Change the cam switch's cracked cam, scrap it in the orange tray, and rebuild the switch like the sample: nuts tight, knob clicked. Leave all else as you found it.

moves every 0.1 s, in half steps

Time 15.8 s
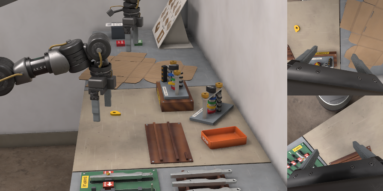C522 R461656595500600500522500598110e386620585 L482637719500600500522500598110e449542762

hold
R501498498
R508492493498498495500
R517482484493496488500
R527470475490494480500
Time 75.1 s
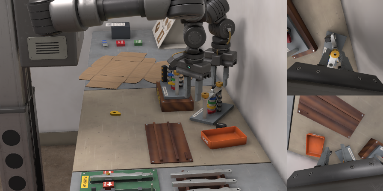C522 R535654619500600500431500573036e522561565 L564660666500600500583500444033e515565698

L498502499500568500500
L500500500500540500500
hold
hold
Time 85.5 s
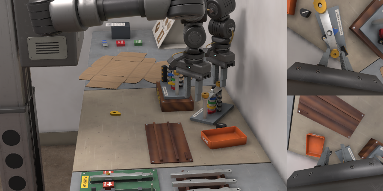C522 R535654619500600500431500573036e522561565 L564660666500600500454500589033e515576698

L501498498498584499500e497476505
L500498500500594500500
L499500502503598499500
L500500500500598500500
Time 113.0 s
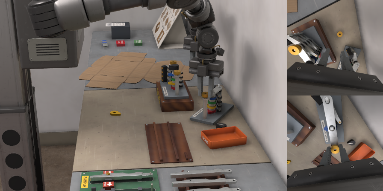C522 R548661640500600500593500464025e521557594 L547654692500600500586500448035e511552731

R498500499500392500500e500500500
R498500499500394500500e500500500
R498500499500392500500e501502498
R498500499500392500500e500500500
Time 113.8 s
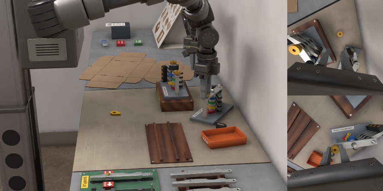C522 R548661640500600500540500592025e520554597 L547654692500600500586500448035e511552731

R500500500500444500500
R500500500500474500500
hold
hold
R500500500500500500510
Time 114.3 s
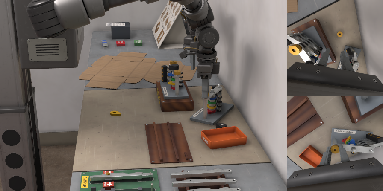C522 R548660640500600500523500597025e519552598 L547654692500600500586500448035e511552731

R500500500500500500508
hold
hold
R498500499500506500500
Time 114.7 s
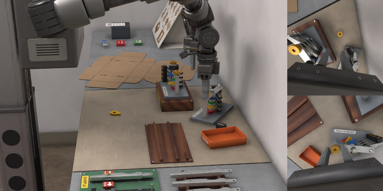C522 R548661640500600500523500597035e519552598 L547654692500600500586500448035e511552731

R498500499500528500500
R500500500500552500500
R501500498500578500500
R501500498500598500500
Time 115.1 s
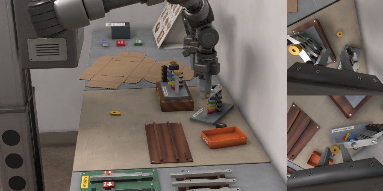C522 R548661640500600500556500583033e520555596 L547654692500600500586500448035e511552731

R500500500500606500500
R500498500500606500500
R500500500500606500500
R500500500500606500500
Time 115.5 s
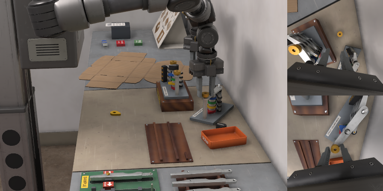C522 R548660640500600500598500519033e522561592 L547654692500600500586500448035e511552731

R500500500500606500500
R500500500500606500500
R500500500500606500500
R500500500498608499500
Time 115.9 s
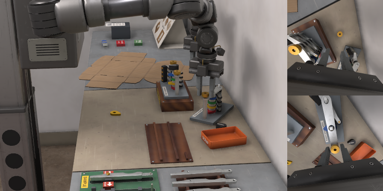C522 R548661640500600500583500444033e523567590 L547654692500600500586500448035e511552731

R500500500498606499500e501506498
R497500501500608500500
R498498499500608500500e499496502
R498500499500608500500
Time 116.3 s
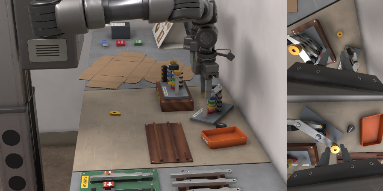C522 R548661640500600500518500402033e523568589 L547654692500600500586500448035e511553731

R500500500500606500500e500496500
R500502500500606500500e500494500
R502498501500606500500e500496500
R499500502500608500500e500498500
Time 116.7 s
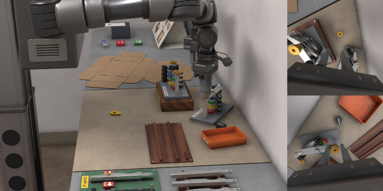C522 R548660640500600500443500418033e523568589 L547654692500600500586500448035e511553731

R498500499500608500500
R498498499500606500500e500502500
R501500498500606500500e500500500
R500500500500608500500e499496502
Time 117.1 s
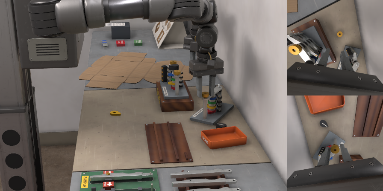C522 R548660640500600500402500482033e523568589 L547654692500600500586500448035e511552731

R497502501500608500500e500496500
R500498500500606500500e500498500
R500498500500606500500e500498500
R500500500500608500500e501502498
